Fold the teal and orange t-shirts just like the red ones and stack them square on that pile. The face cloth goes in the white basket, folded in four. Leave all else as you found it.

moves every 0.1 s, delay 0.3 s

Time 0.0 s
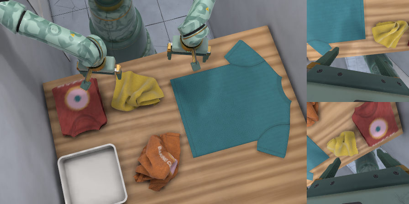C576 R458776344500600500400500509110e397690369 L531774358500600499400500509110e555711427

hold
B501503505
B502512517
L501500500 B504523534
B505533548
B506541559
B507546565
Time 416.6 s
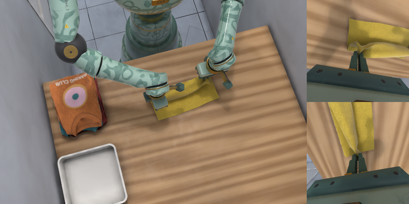C576 R505812331500600500535500407006e442724348 L552810354489599503405490471005e573749424

R496502508 L493504516508498501500
R497504505501500501500 L495507511506498501500
R497503503 L498505505504499501500
L499502502
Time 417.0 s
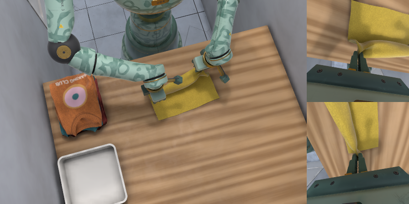C576 R503808336500600500536500407006e438723347 L549808363487598512406492467005e570750427

hold
hold
hold
R500501497501500500500 L502501497502500500500
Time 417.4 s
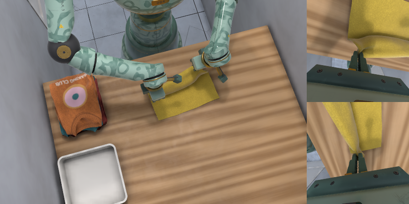C576 R502810338499600501536501407006e438724348 L547810365485597518407492465005e569750427

R501502493 L503502494505500501500
R503505489502501501500 L504503490508500502500
R504507487502501501500 L504505488510501503500
R504509487502500501500 L504506488510501503500
R503510489502500500500 L504506490510501503500
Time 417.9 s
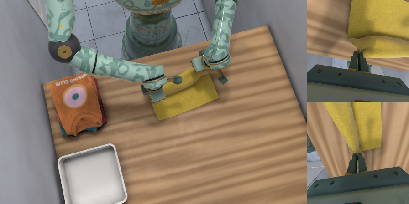C576 R503810337499600502536502407006e438724348 L548811364484596521407492465005e568750424

R502511490 L503507491510500503500
R502513491501500501500 L503508492509500502500
R502512493 L502507494507500501500
R501509495 L502506496505501501500
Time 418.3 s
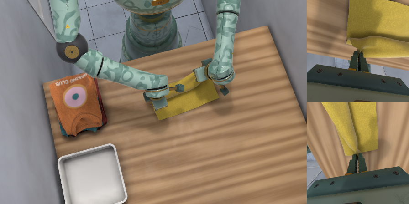C576 R504814332499600506535506406006e444725348 L549813360480592535406493465005e567746411

hold
R499501499
hold
hold
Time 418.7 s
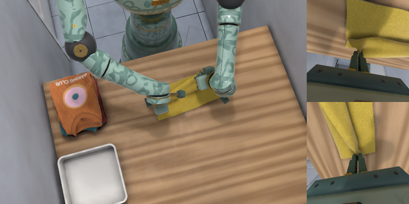C576 R505819329498600507535508407006e449726350 L549816357478586545406494465005e566741399

R500501498500500500511 L502500500500500500512
R501502495499500500520 L502500500500500500521
R503502494496500499500 L501500499
R504502493494500498509 L501499499500500500510
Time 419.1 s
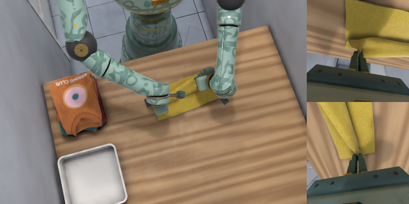C576 R505819329498600507535507407006e450726350 L549816357478586545406494465005e565740399

R503502493492500498500 L501499499
R504501493492500498500 L501499498
R503501496495499498500 L501500499
hold
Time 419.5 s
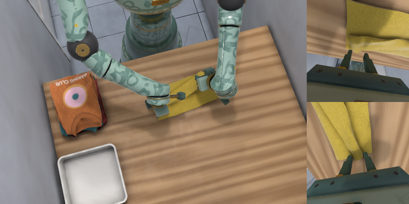C576 R506820326499600503535503406035e450727351 L550817356478586545406494465036e566740398

R500500500
R500499500
L500499500
R500498501 L500496500499500499500
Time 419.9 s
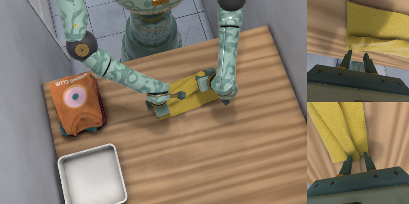C576 R507821324501600495536495407035e450727351 L551817356478586545406494465036e566740397

R499496501 L501492499498500498500
R499495502 L502487498496499497500
R499495502499500500508 L503485497494500497500
R501496502498501500500 L508484494490501496500
R502497501498501499509e499497497 L513485492487502496500
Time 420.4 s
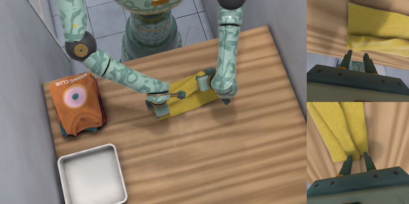C576 R507820324501600495536495407035e449727351 L551814356480588543406495465036e566741399

R504498501497500499500 L521486490485503495500
R505498501497500499508 L528487488484504495500
R505499502497500499500 L533488486484504495500
R504499501497500499503 L533491486484504495504
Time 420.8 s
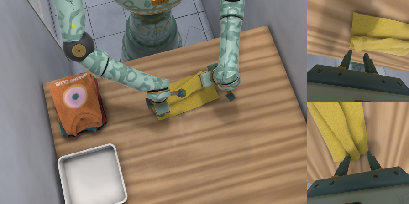C576 R507818325502600493535493407052e448726350 L555808353485594529406495468036e569744407

R503500500 L533493486484504494500
R501500501499500500503 L532494485484503493504
R501501501 L532495485484503493500
R500502501500500500503 L533496485484503493504
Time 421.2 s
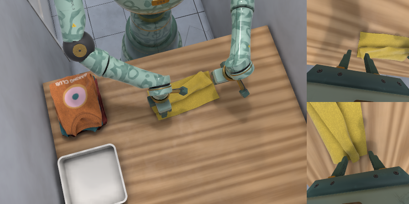C576 R509818325503599489535488407063e448726350 L566804347492599510404495474040e577745414

R501503502 L534496484484503493500
R500504502 L533496484484503493500
R500504502 L528498486486502494500
R500503501 L521499490490501496500
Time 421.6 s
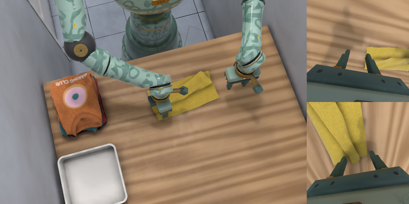C576 R510819325503599488535488407069e449726350 L582801340502599485402499479048e586744420

L511499495495501497500
L504499499498501499503
L500500500
hold
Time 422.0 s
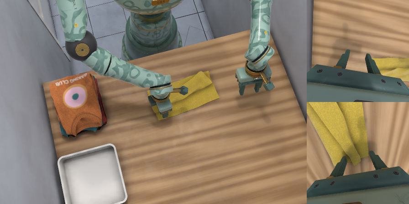C576 R510820326503599488535488407069e449727351 L592800334509594468402503482048e592743424

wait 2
R499499500
hold
R500499500e497503497 L500499500e502505500
Re495506495 Le503509500
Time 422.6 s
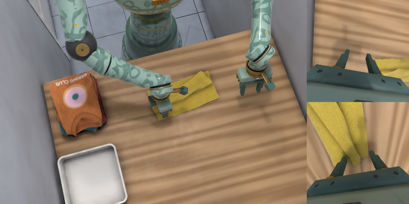C576 R510820326503599488535488407069e449727351 L592800334509594467402503483051e593743425

Re493508493 L500499500e503512501
Re493508493 Le503513500
R500499501e493510492 Le503515500
Re492511492 Le503517499
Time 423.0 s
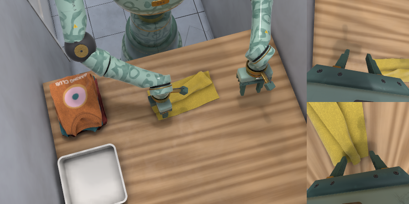C576 R510820326503599488535488407069e448728350 L592801334509594467402503483051e594744425

R500499500e492512491 L500499500e503519499
Re492513490 Le504520498
Re493514490 Le504521497
Re493514491 Le504521496
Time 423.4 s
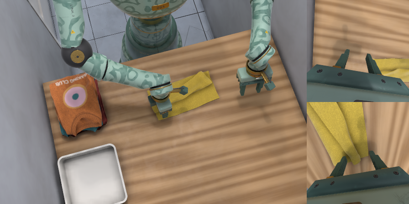C576 R510820326503599488535488407069e445732347 L592800334509594467402503483051e595750425

Re494513491 L500499500e503520496
Re495513491 Le503520495
Re495513491 Le503520495
Re496513491 L500500500e503520494
